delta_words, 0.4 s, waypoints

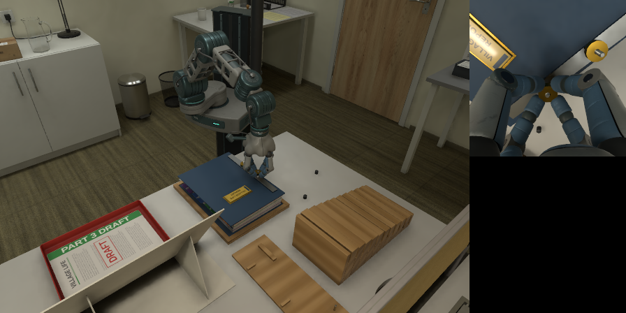R 75 750 935, 0 100 0, 76 0 65, 19, tips 0 -19 157, 19 0 157, 0 20 157, -19 0 157. Base. Camera 1597, 0 59 81, 100 1 0

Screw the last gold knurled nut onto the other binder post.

R down 9 near 1 close 15t500512495i479502489m499478488r522502488 B500500500
